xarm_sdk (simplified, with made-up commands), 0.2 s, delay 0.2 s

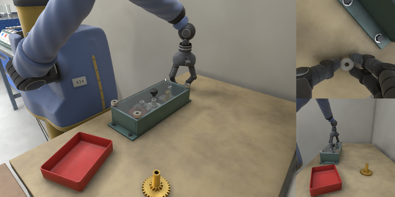R 499 316 844, 0 -1 -100, -74 -68 1, 17, tips 0 -21 176, 15 19 178, -15 18 178. Base. Camera 1000 -501 1283, -58 65 -48, 74 67 0
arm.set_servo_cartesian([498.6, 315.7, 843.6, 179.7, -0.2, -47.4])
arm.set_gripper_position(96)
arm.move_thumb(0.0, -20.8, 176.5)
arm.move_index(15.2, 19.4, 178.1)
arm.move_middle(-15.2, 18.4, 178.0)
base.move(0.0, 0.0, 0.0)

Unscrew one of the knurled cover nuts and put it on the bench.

arm.set_servo_cartesian([499.0, 316.0, 844.3, 179.6, -0.3, -47.1])
arm.set_gripper_position(152)
arm.move_thumb(0.0, -26.8, 176.7)
arm.move_index(15.2, 25.2, 178.2)
arm.move_middle(-15.2, 24.6, 178.1)
base.move(0.1, -0.1, 0.0)
